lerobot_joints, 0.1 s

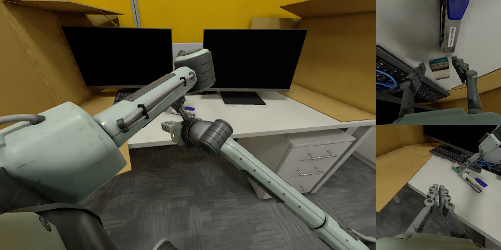R joints 53 -4 -71 105 -149 54 27, 419 356 832, 27 88 -39, 95 -31 -4, 3. L joints 98 2 103 44 54 80 -105, 639 550 786, -17 33 -93, -89 -46 0, 70. Torso joints 229. Camera 139 53 1108, 66 50 -56, 60 -80 0
{"right_j1.pos": 53.5, "right_j2.pos": -4.4, "right_j3.pos": -71.2, "right_j4.pos": 104.8, "right_j5.pos": -149.3, "right_j6.pos": 53.5, "right_j7.pos": 27.2, "right_grip.pos": 3, "left_j1.pos": 97.8, "left_j2.pos": 1.6, "left_j3.pos": 103.5, "left_j4.pos": 44.4, "left_j5.pos": 53.6, "left_j6.pos": 79.9, "left_j7.pos": -104.8, "left_grip.pos": 61, "t1.pos": 229.4}

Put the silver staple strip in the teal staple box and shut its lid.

{"right_j1.pos": 51.6, "right_j2.pos": -10.6, "right_j3.pos": -74.1, "right_j4.pos": 94.9, "right_j5.pos": -156.1, "right_j6.pos": 47.8, "right_j7.pos": 27.5, "right_grip.pos": 0, "left_j1.pos": 97.5, "left_j2.pos": 1.5, "left_j3.pos": 103.4, "left_j4.pos": 44.4, "left_j5.pos": 53.6, "left_j6.pos": 79.8, "left_j7.pos": -104.7, "left_grip.pos": 61, "t1.pos": 229.8}
